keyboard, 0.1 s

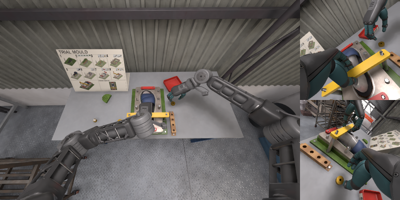R 170 594 309, 0 100 0, -99 0 -10, 44, tips 15 17 124, 24 76 125, 7 77 126, -10 40 66. L -14 557 188, 0 100 -1, 2 -1 -100, 22, tips 15 -27 124, 24 -64 126, 6 -65 125, -10 -41 57. Base. Head 0 63. Camera 673, 0 89 45, 100 0 0

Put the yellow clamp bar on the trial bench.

L> r2 x15
